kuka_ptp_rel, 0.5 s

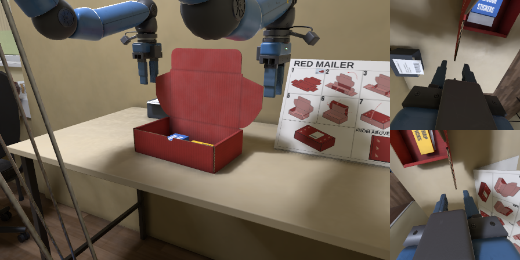R joints 0 28 77 0 -105 -90, 598 -219 196, 0 -1 -100, 100 0 0, 40. L joints 0 28 76 0 -105 -91, 599 220 194, 0 0 -100, -100 0 0, 40. Torso joints 794. Base. Camera -130 -459 325, 79 53 -30, 56 -83 0

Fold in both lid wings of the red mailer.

R: PTP_REL {A1 -3.84, A2 0.22, A3 -0.42, A4 -0.02, A5 0.19, A6 3.83}
L: PTP_REL {A1 -3.65, A2 0.15, A3 -0.18, A4 0.02, A5 0.04, A6 3.66}
